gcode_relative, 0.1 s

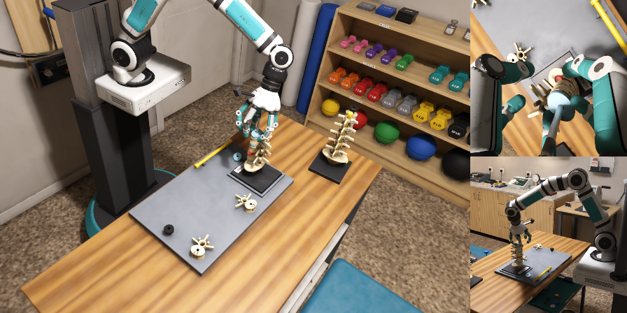R 573 8 226, -4 -38 -92, 13 92 -38, 61, tips 0 -40 146, 37 -12 146, 22 31 146, -22 31 146, -37 -12 147. Base. Camera 943 -790 921, -35 65 -68, 84 54 8

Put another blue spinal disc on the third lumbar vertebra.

G91 G1 X-0.5 Y-2.4 Z1.5 A0.0 B0.0 C0.0 S80.7
M100 (thumb) 0.0 -3.5 0.0
M100 (index) 3.2 -1.2 0.0
M100 (middle) 3.7 4.6 0.0
M100 (ring) -3.7 4.5 -0.1
M100 (little) -3.2 -0.7 0.0
